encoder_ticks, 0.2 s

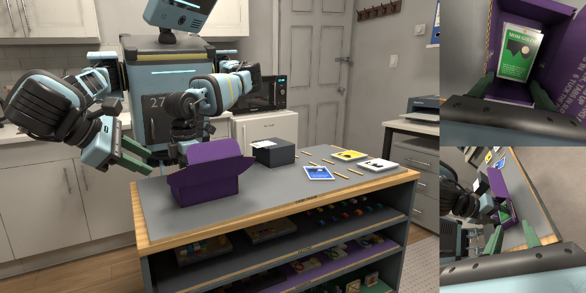R joints 99 20 -60 29 112 -101 -60, 627 -190 171, -23 73 -64, 89 -12 -44, 40. L joints 106 -5 -99 62 90 -80 -21, 520 -73 59, 1 0 -100, 100 2 1, 77. Torso joints 456. Base. Camera 1167 -229 343, -89 35 -28, 38 92 -5
3179,2281,1366,2381,3322,898,1367,40,3256,1993,919,2757,3073,1137,1806,77,456,0,0,2048

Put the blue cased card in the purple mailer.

3178,2279,1365,2380,3321,899,1366,40,3295,2053,926,2860,3067,1134,1900,69,457,0,0,2048
